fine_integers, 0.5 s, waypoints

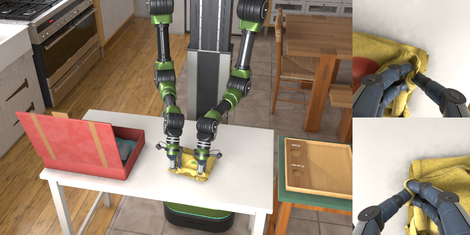R 541 -40 45, -10 7 -99, -99 4 10, 0, tips 0 -7 146, 12 3 147, -12 4 147. L 544 80 45, -10 -7 -99, 99 5 -10, 0, tips 0 7 145, 12 -6 147, -12 -4 146. Base. Camera 1838 304 1232, -80 -21 -56, -24 97 -1
54100,-3977,4512,21507,-22526,-1924,0,0,-659,14597,1151,319,14688,-1151,405,14723,54401,8027,4513,-21487,-22568,1849,0,0,730,14538,1152,-617,14740,-1151,-371,14605,0,0,0

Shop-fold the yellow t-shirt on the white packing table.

54367,-4087,4158,21237,-21429,-3136,0,0,2510,12430,1152,-2203,13197,-1151,-2195,13200,55042,7956,4148,-20432,-22038,2962,58,0,-2361,12509,1152,2188,13176,-1151,1863,13272,-2,2,0
